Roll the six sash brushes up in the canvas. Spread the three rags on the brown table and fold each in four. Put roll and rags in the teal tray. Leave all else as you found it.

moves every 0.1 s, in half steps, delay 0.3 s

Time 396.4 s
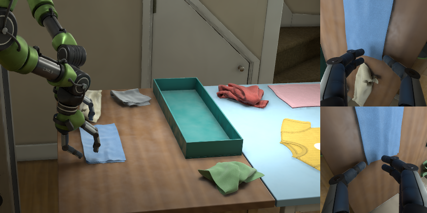C524 R448689590543590509588456516036t500473645i512526647m488526647e398579533 L435689647539592508413540472043t500531645i512471646m488470646e384585705

R549466477503502489500 L517474481489464504500
R553470477501502490500 L519478480489464504500
R555474476501502490500 L519482480490464506500
R555478476501502490500 L519484480488464507500
R556480478503504489500 L519486480488464507500
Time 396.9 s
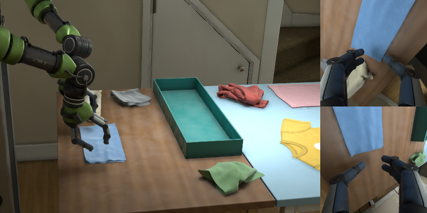C524 R458680585550586511585449514036t500473645i512526647m488526647e383577544 L438682642533594510423532445044t500531645i512470646m488470646e382585703

R558482477503504489500 L520488479490464506500
R561484477503502489500 L520488479490464506500
R561486477502502492500 L520490479490462506500
R559488478502502492500 L520492479490462506500
R560490480501502490500 L520496479490464506500
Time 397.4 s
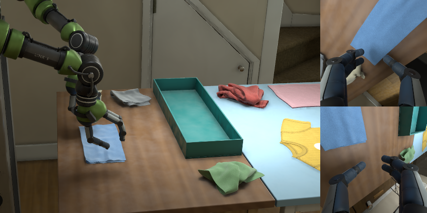C524 R471675580556582512581443511036t500473645i512526647m488526647e380579560 L442679638525596510440523423044t500531645i512470646m488470646e382586700

R560492480503502489500 L520496479490464506500
R563494481503502489500 L522498478490464506500
R561496482504502491500 L520500479491464508500
R561498482502502492500 L520502479491464508500
R562500483502502492500 L522504478491462508500
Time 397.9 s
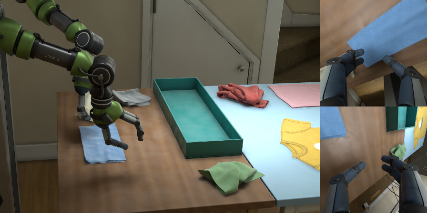C524 R485673576562577513577437509036t500473645i512526647m488526647e386583570 L447678633517598508464514408044t500531645i512470646m488470646e383587696

R562502483502502492500 L522506478491462508500
R563502485502502492500 L520510479491462508500
R563504485501502490500 L520512479492464507500
R561506486501502490500 L520518479492464507500
R559512487502502492500 L520526479492464509500
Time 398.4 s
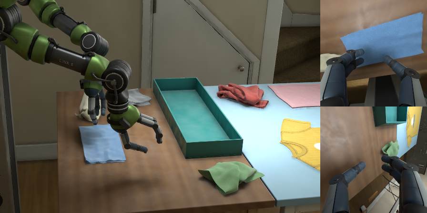C524 R499673572567573514573432506036t500473645i512526647m488526647e396586572 L452679628509600505492506400044t500531645i512470646m488470646e387588693

R559512490502502492500 L521534481492466509500
R551514492502500492500 L515534487495474507500
R536512495 L509530492497484504500
R520508498501500497500 L503520496499492503500
hold
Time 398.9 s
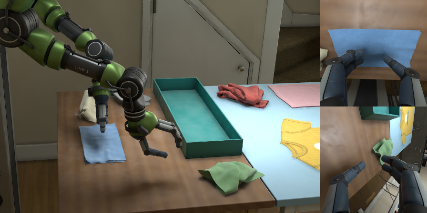C524 R513676569572568514568427504036t500473645i512526647m488526647e407589572 L456685624501600501518500402044t500531645i512470646m488470646e392590688

hold
hold
L496504500
L496510500
L493516499
